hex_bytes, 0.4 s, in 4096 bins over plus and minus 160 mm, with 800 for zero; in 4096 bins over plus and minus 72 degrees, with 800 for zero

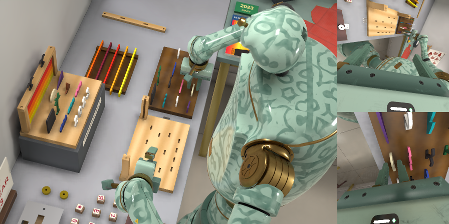R 235 1595 1338, 0 100 1, -97 0 23, 22. L 62 1330 802, 19 64 75, 16 -77 62, 110. Base. Camera 1628, 7 80 60, 100 -9 0

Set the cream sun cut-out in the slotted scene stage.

7F97FF8AA800800800CC27F9802806800800800000800800800
